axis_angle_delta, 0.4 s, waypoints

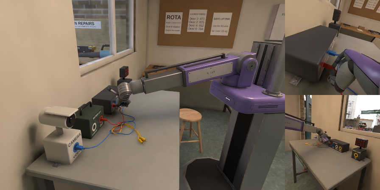R 756 -108 38, 38 -17 -91, -40 -92 0, 0, tips 17 39 104, 19 58 104, 7 33 76, -8 29 69, -17 31 61. Base. Camera 733 864 514, -13 -92 -37, -99 13 3

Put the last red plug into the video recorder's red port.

position: 0.0 0.0 0.0; gripper: 0.5; thumb: 0.0 -0.8 0.1; index: -0.1 0.7 0.1; middle: 0.0 0.2 0.9; ring: 0.0 0.2 0.5; little: 0.0 0.1 0.7
base: 0.0 0.0 0.0
